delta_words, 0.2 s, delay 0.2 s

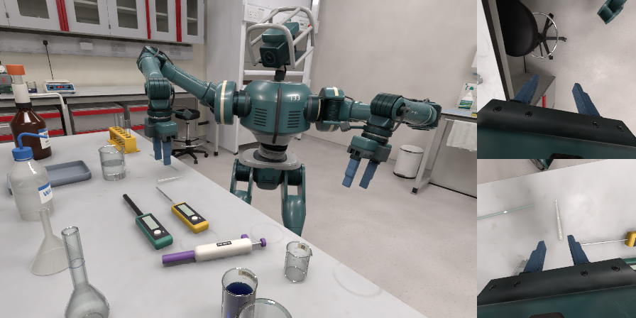R -220 295 758, 0 100 2, 70 2 -71, 43. L 331 291 635, -22 97 -11, 85 24 47, 66. Camera 372, 2 35 94, 100 -5 0

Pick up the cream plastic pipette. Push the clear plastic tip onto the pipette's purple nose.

R down 12 near 11 cw 5 close 15 L left 93 down 2 near 59 tipaway 2 ccw 25 tipleft 14 close 22
